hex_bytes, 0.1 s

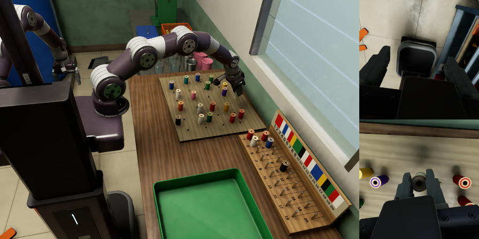R 329 748 1020, 37 91 20, 46 0 -89, 25. L -564 807 1122, 0 100 0, 98 0 22, 94. Base. Camera 862, 3 68 73, 100 -5 0

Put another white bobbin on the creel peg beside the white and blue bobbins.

7E68E97887E07E6850C6D800800800800800800000800800800
